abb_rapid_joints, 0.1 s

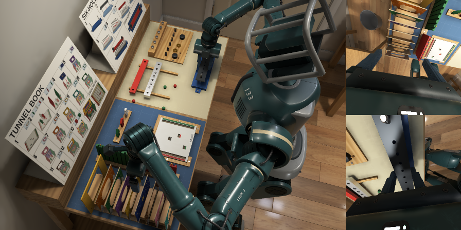R joints 79 83 -90 134 -93 76 -39, 306 -281 867, 0 16 -99, -100 1 1, 40. L joints 113 72 -86 105 -75 114 -144, 384 372 1084, -1 0 -100, 0 -100 0, 110. Torso joints 349. Base. Camera 223 770 2067, 11 -53 -84, -97 -26 4
T_ROB_R: MoveAbsJ [79.0,83.0,-90.4,134.0,-92.9,76.0,-39.0], vmax, fine, tool0;
T_ROB_R: g_MoveTo 39.8;
T_ROB_L: MoveAbsJ [112.7,72.2,-85.6,105.2,-75.2,113.6,-143.7], vmax, fine, tool0;
T_ROB_L: g_MoveTo 110.0;
Set_torso [349.5];
Set_base [0.0,0.0,0.0];

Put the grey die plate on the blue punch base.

T_ROB_R: MoveAbsJ [77.8,82.2,-94.4,132.8,-96.7,72.2,-39.0], vmax, fine, tool0;
T_ROB_R: g_MoveTo 29.4;
T_ROB_L: MoveAbsJ [112.7,72.2,-85.6,105.1,-75.2,113.7,-143.7], vmax, fine, tool0;
Set_base [-0.1,-0.1,0.0];
